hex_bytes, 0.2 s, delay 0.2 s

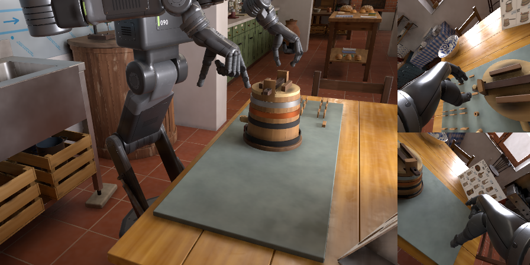R 57 223 794, 1 100 0, 98 -1 -21, 72, tips 15 -12 123, 15 106 124, 6 44 74, -10 40 66, -21 39 60. L 298 254 1151, 2 100 1, -98 2 19, 32, tips 15 -23 124, 24 -71 126, 6 -71 125, -10 -41 66, -21 -40 59. Base. Camera 1315, -1 41 91, 100 2 0

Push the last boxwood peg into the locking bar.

80380680180080080041E8008008008008008008008008008008008008008008007818528337F18029BCA9A800800800800800800800800800800800800800800800800800800
